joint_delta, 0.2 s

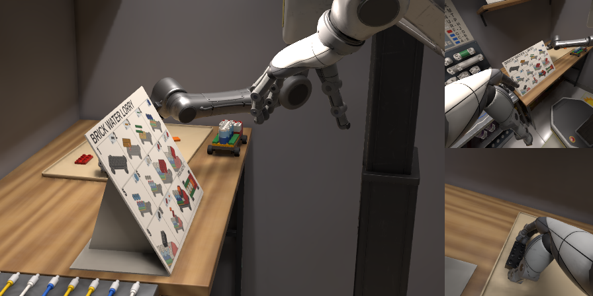R joints 11 14 -44 94 0 -52 58, 567 -23 26, -1 35 -94, 100 2 0, 68, tips 12 8 134, 25 91 135, 7 93 135, -11 43 71. L joints -57 20 83 136 117 -103 -27, 30 500 345, -7 -33 -94, -98 19 0, 104, tips 9 10 133, 25 -112 135, 6 -113 135, -11 -113 131. Torso joints 873. Base. Camera -87 1430 578, 24 -92 -30, -97 -26 2

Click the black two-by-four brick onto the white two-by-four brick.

R499499500497499504500491t501505500i500494500m500495500r500500500 Li500500500 B500500500
